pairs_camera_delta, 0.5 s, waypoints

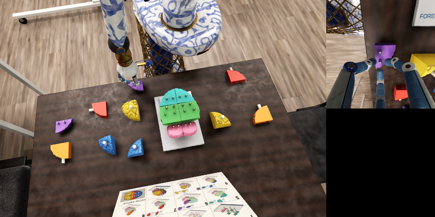R -145 -130 881, 4 38 92, -35 87 -35, 23, tips 0 -20 146, 16 10 147, -17 9 147. Base. Camera 1566, -3 -38 -92

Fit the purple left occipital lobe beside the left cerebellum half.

position x=+2 y=+5 z=+15 rotation rx=+0.2 ry=-0.5 rz=+0.2 grip=+1 thumb thumb_x=+0 thumb_y=+0 thumb_z=+0 index index_x=+0 index_y=+0 index_z=+0 middle middle_x=+0 middle_y=+0 middle_z=+0 | base forward=+0 left=+0 turn_left=+0.0
